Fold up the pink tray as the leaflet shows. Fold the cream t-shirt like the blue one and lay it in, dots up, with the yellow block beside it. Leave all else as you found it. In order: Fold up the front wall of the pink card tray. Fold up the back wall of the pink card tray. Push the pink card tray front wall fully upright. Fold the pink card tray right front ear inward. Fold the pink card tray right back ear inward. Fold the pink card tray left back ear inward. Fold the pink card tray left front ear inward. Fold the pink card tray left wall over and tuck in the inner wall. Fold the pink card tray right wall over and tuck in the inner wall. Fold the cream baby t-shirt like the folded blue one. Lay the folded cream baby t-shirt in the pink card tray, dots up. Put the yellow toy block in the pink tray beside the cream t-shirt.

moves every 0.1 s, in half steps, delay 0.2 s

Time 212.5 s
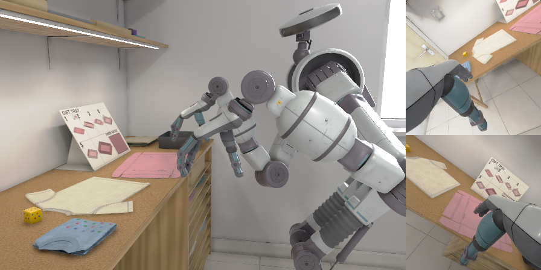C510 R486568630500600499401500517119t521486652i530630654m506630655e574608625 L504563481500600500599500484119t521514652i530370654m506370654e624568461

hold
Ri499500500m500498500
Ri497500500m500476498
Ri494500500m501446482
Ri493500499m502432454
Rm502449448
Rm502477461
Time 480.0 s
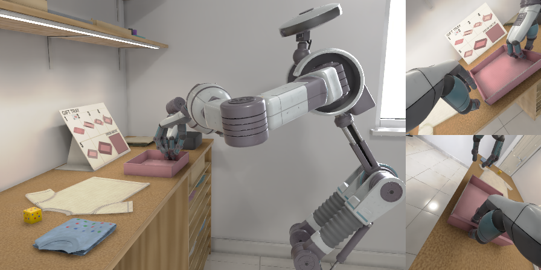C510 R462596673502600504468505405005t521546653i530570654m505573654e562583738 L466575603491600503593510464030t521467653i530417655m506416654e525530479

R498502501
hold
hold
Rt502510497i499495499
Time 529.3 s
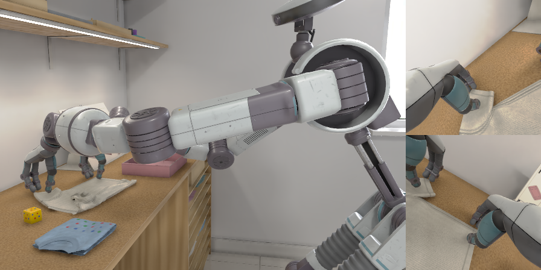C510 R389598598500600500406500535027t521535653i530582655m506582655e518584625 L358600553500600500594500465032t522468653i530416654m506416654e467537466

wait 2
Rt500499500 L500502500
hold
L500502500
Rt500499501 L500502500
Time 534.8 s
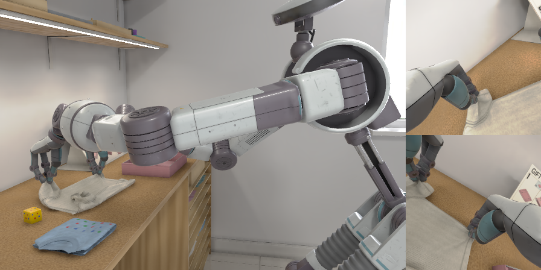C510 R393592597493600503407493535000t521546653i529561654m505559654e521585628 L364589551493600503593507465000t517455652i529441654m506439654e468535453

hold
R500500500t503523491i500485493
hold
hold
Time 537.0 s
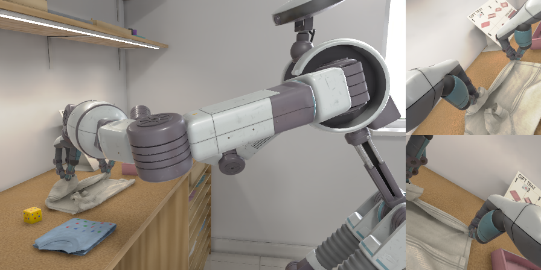C510 R404590593483598506408482534000t520546653i528561654m505559654e531592631 L387584542487598512568517429000t514456652i528448651m505440654e478536424

L507506496502500499500
L500500500
hold
hold
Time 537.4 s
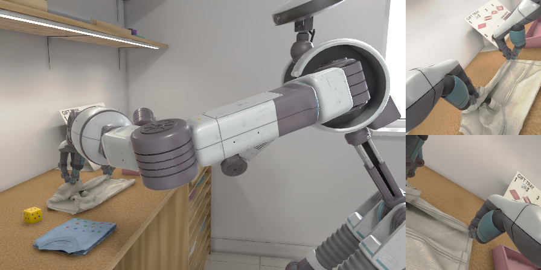C510 R405591592482598507408480534000t520546653i528561654m505559654e532593631 L389586541487598513568519429000t514456652i528448651m505440654e480538422

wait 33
Lt509475492
hold
hold
R506504498500500503500 L510512497501500502500e505500491
R509510495501500504500 L519522492503500503500
R512514495501500504500e516508507 L521528491503500503500
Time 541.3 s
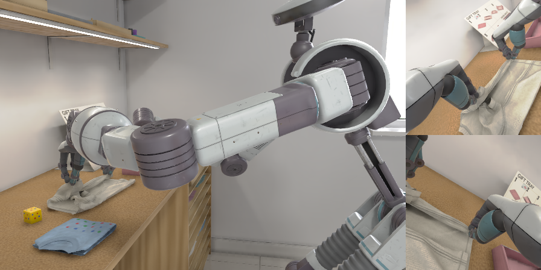C510 R405591592482598507408480534000t520546653i528561654m505559654e532593631 L389587541487598513568518429000t514456653i528448651m505439654e480538421

R509512495501500504500e514506507 L519526495504500502500
R507512499 L515526493504500502500
R507512499503500503500 L513524494504500502500
R506512498 L512522495503500503500
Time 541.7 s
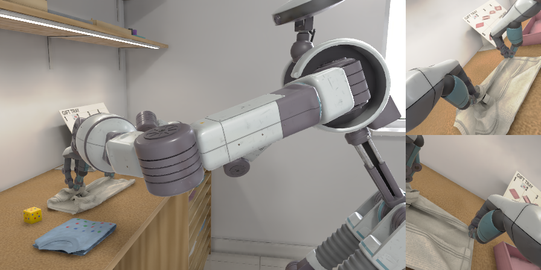C510 R407594591479597507409477534000t520546653i528561654m505559654e536595632 L393592540485598515568521430000t514456653i528448651m505439654e483541418

R505510496501500502500 L509518498503500503500
R502506499 L504512499
L502506499
hold
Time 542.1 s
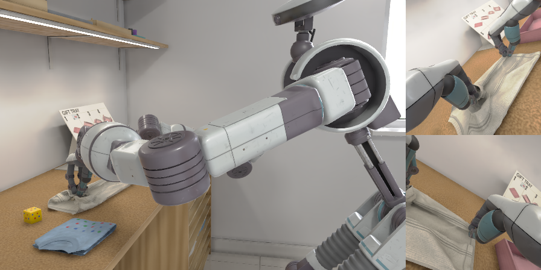C510 R407596591477597509409476534000t520546653i528561654m505559654e537596632 L395596539483597517567524430000t514456653i528448651m505439654e485544416

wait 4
R502500499 L498498501
hold
hold
hold
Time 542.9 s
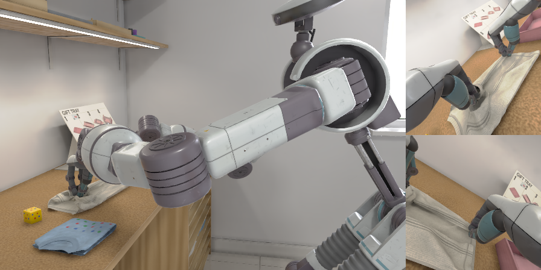C510 R408596591477597509409476534000t520546653i528561654m505559654e537596632 L395597539483597517567524430000t514456653i528448651m505439654e485544416

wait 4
R498500501 L505498496
R497500503 L509496495
R496500501 L513492494
R494500502 L518492493
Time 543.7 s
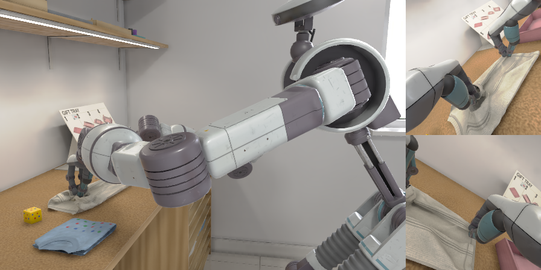C510 R407596591477597509409476534000t520546653i528561654m505559654e537596632 L396596538483597517567524430000t514456653i528448651m505439654e485544415

R493500504 L518498490
R493500504 L518508490
L514510491
R496502501 L511510494
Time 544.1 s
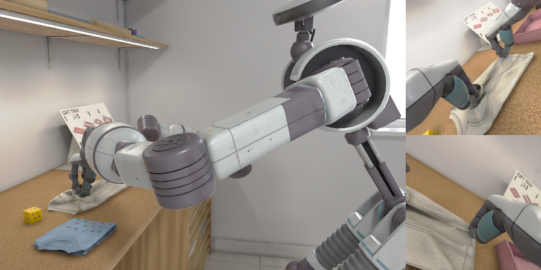C510 R406596592477597509409476534000t520546653i528561654m505559654e537596632 L399595537483597517567524430000t514456653i528448651m505439654e487544413

hold
R498500501 L502502499
hold
hold
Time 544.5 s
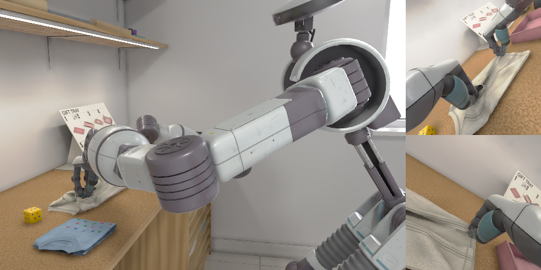C510 R406596592477597509409476534000t520546653i528561654m505559654e536596632 L401597536483597517567524430000t514456653i528448651m505439654e488545411

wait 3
R502502499t504522492i501485494m501494497 L502500499t509476492i500506497m502507497
R504502499t503516495i501491496m501498498 L503500497t508482495i501500500m501503498
R506502498t501505499i501504500m501507500 L505500496t508493499i502489503m501494500
R506500498t500503500i500508501 L503500495t507496501i502486504
R506500498t500498500i500510500m500510500 L503500495t507501501i501482503m500492500
R506502498t500499501i500505500 L505500496t505501501i500490501m500496500
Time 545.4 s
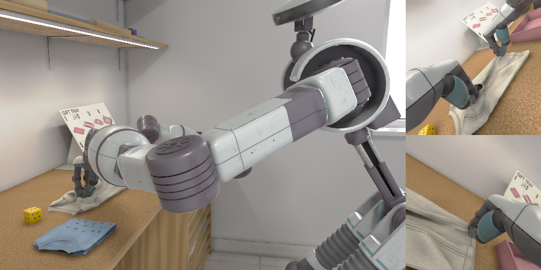C510 R406596592477597509409476534000t521548653i530564655m506563654e537596632 L402597535483597517567524430000t516453652i530442653m506435654e489544410

R506502498t500495501i500506500m500506501 L505500496t501505500i500494499m500494500
R506502498t500498500i500502500m500502500 L503500495t500502500i500500499m500499500
R506500498t500495500i500504500m500504500 L503500495t499505500i500498500m500496500
R505500496t500493500i500506500m500507500 L505498496t500506500i500494500m500494500
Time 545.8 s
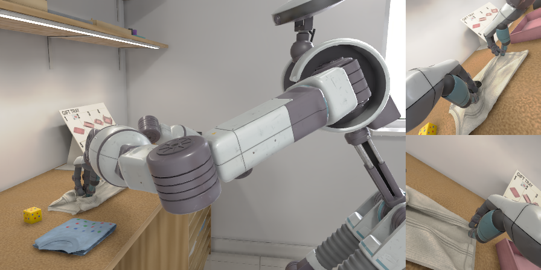C510 R407597591477597509409476534004t521546654i530571655m506571654e537596632 L402597535483597517567524430004t522453653i530428655m506430654e489545409

R505490496t500490500i500509500m500510500 L507490496t500510500i500491500m500491500e501488492
R505478496t500491500i500509500m500509500 L509478495t500510500i500490500m500490500
R506466495 L508468494
R509462492 L508464491
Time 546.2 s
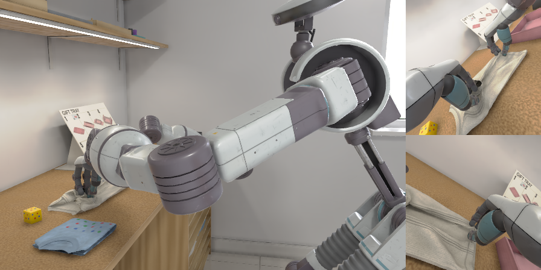C510 R409596591477597509409476534018t521539654i530577654m506578654e538597632 L404596534483597517567524430016t522460653i530423654m506423654e490544408

R510460490e487488503 L505460488
R510460487e486488501 L503460482
R511460485e486490499 L500460482
R513464484500500500500e486492496 L499464483
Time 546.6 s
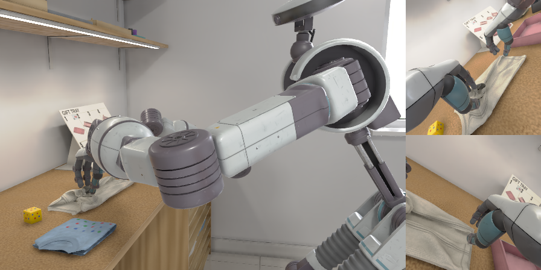C510 R411587589477597509409475534029t521533653i530583655m506583654e535594632 L405588531483597517567524430030t521467653i530417654m506416654e491539405

R510468487 L497466484
R508474488 L499472486
R504486492 L498484491
hold
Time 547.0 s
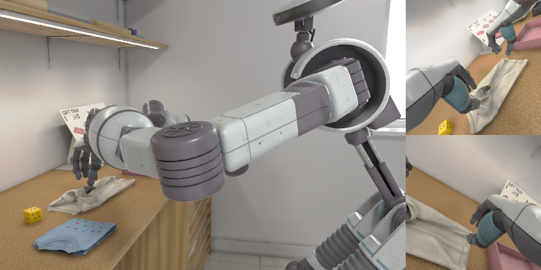C510 R413580586477597509409475534029t521533653i530583655m506583654e532593631 L405580528483597517567524430030t521467653i530417654m506416654e492535402

hold
hold
R492498494500494500500t501498500i500501500m500501500 L500502497500504500500t500502500i500498500m500499500
R484496484500486497500t501495500i500504500m500504500 L501502494500508500500t500503500i500497500m500497500
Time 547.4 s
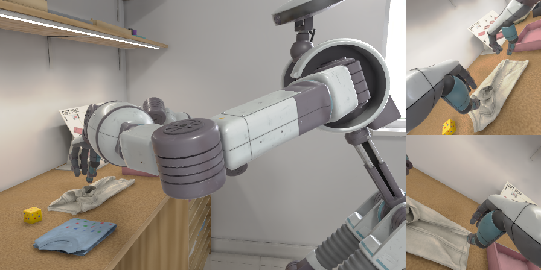C510 R413579585477597509409475534029t521533653i530583655m506583654e532593631 L405579527483597517567524430030t521467653i530417654m506416654e492535402

R477498478501478494500 L500504490497512500500
R474498475501470494500t500497500 L498504488496516498500
R471498474501468494500 L497504487496516498500
R470496473499468493500 L498502488496516498500
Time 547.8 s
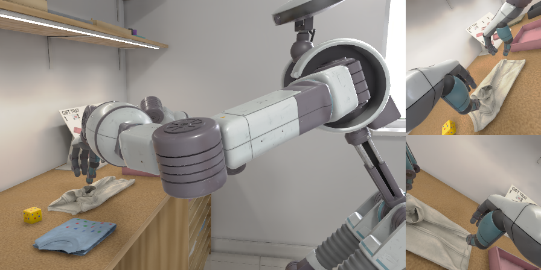C510 R411579582478597507406477525036t522530653i530586655m506586654e530591631 L405579526484597518563524426035t521469653i530414654m506414654e492534401

R469496469499466493500 L498504488495518497500e496486501
R467496470498466494500 L497504487495518497500
R469498471498468494500 L497504487496516498500
R469498471499468496500 L498504488496516498500
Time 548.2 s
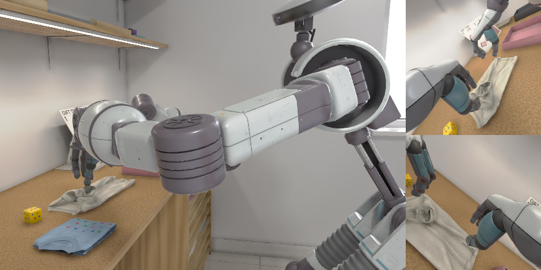C510 R404578575483598503402483499038t522529653i530587655m506587654e523585631 L405580523488598516553520417036t521470653i530414654m506413654e491532401

R469496471501468494500 L498502488496518498500
R469496471499468493500 L498502488496518498500
R466496471499468493500 L497504487496516498500
R467498470499468493500 L498506488496516498500
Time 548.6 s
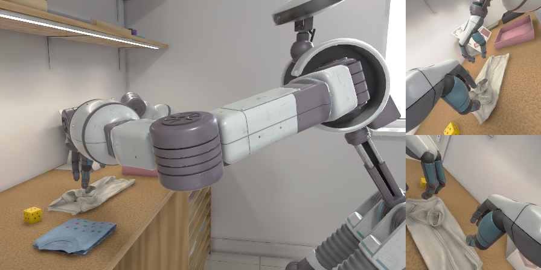C510 R399578570486599500403487479038t522529653i530587655m506587654e518581630 L405581521491599514544517412036t521470653i530414654m506413654e491532402

R469496471499468496500 L498504488496518498500
R467496470499468496500 L498504488495518497500
R471500464501468494500 L497504487495516497500e490494510
R471502459501468494500 L498504488496516498500
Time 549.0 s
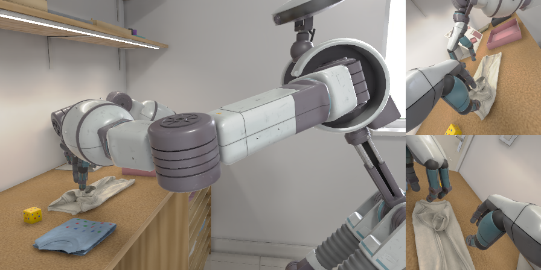C510 R391577562492600498412492454038t522529653i530587655m506587654e509572624 L404582518494599512531514406036t521470653i530414654m506413654e489533404

R473504452502468496500 L498504488496518498500
R476506445500468497500 L498504488496518498500
R478510438502468499500 L498504488493516498500
R479512437502468499500 L500504487493516498500
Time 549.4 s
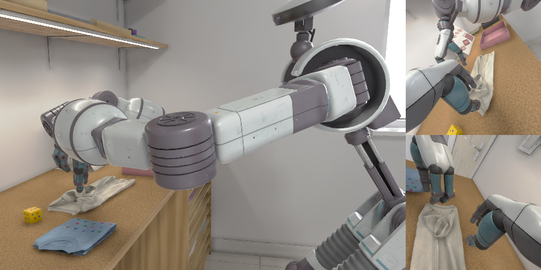C510 R386577553497600498425496434038t522529653i530587655m506587654e500565616 L404583515497599510519510402036t521470653i530414654m506413654e488533406

R479512434502468499500 L498504488496518498500
R479512434502468499500 L497508490496516498500
R481516436504468499500 L495516494496512498500
R485522440504470499500 L492520496497508500500
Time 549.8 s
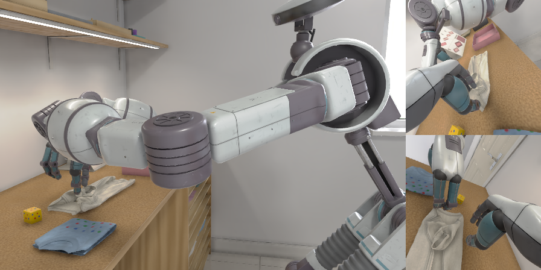C510 R382579541499600498441498419038t522529653i530587655m506587654e495560607 L404583513499600507508507401036t521470653i530414654m506413654e486533408

R488530445504482499500 L493526498
R493538451506494498500 L490528500500502500500e495506509
R497540458506500498500e491492466 L491528502
R500538469506500498500e493490479 L493524504
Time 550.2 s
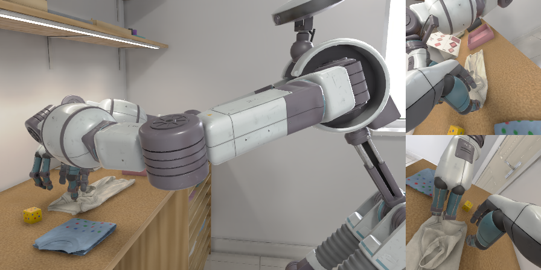C510 R379585527501600501458502409038t522529653i530587655m506587654e489552591 L403588512500600505502505400036t521470653i530414654m506413654e485535412

R500522484e496492493 L496516501
hold
R500500500
hold
